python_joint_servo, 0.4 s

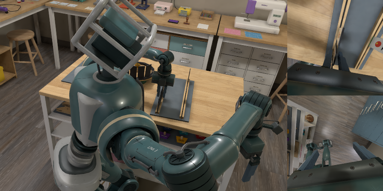R joints -7 120 25 116 -56 91 -145, 343 -337 254, 0 0 -100, 0 -100 0, 110. L joints 82 72 -82 124 -92 92 112, 364 298 75, 0 1 -100, 87 -49 -1, 19. Torso joints 314. Base. Camera -115 -772 835, 28 78 -55, 95 -29 7
right.servo_j([-0.115, 2.090, 0.432, 2.028, -0.982, 1.583, -2.536])
right.gripper.move(0.110)
left.servo_j([1.432, 1.263, -1.435, 2.165, -1.607, 1.605, 1.951])
left.gripper.move(0.019)
torso.move(0.314)
base.move(0.000, 0.000, 0.000)

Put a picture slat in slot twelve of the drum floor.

left.gripper.move(0.000)
